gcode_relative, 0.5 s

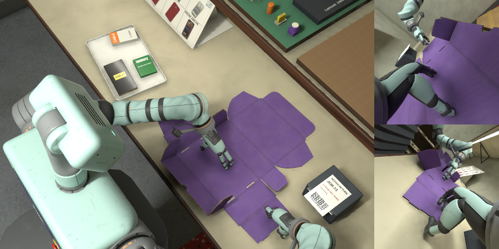R 440 -245 9, 1 15 -99, 9 98 15, 21, tips 14 16 91, 14 63 91, 5 37 62. L 435 26 13, 1 -3 -100, -22 98 -3, 81, tips 13 11 103, 17 -89 104, 3 -89 105. Base. Camera -35 -471 1312, 31 42 -85, 81 -59 0

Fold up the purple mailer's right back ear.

T1 G91 G1 X58.1 Y47.6 Z17.0 A2.0 B-3.5 C-11.4 S21.7
T2 M100 (thumb) 1.2 0.2 0.1
